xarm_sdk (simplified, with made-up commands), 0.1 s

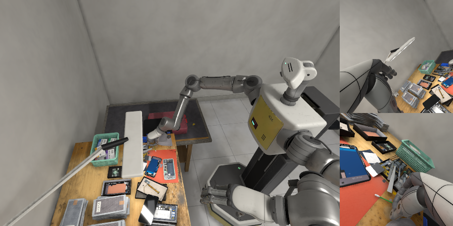R 721 -219 6, 0 -1 -100, 99 10 0, 0, tips 19 45 123, 20 56 124, 7 47 76, -11 44 68. L 514 401 545, 33 -18 -93, -82 43 -38, 104, tips 9 10 133, 25 -112 135, 6 -113 135, -11 -113 131. Camera 701 577 1124, -9 -71 -70, -99 13 0
right.set_servo_cartesian([721.4, -218.6, 6.2, 179.8, 0.4, 95.9])
right.set_gripper_position(0)
right.move_thumb(18.6, 44.7, 122.8)
right.move_index(20.0, 56.0, 124.0)
right.move_middle(7.2, 47.3, 76.3)
right.move_ring(-10.6, 43.6, 68.1)
left.set_servo_cartesian([513.9, 401.2, 544.8, -157.8, -0.2, -117.9])
left.set_gripper_position(850)
left.move_thumb(8.8, 9.9, 133.1)
left.move_index(24.9, -112.5, 134.8)
left.move_middle(6.5, -112.6, 135.3)
left.move_ring(-11.4, -113.2, 131.3)

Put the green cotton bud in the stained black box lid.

right.set_servo_cartesian([721.4, -217.9, 22.3, 179.8, 0.4, 95.9])
right.move_thumb(18.6, 48.7, 120.8)
right.move_index(20.0, 52.0, 122.0)
right.move_middle(7.2, 47.3, 73.3)
right.move_ring(-10.6, 43.6, 65.7)
left.set_servo_cartesian([513.4, 401.0, 545.1, -157.8, -0.2, -117.9])
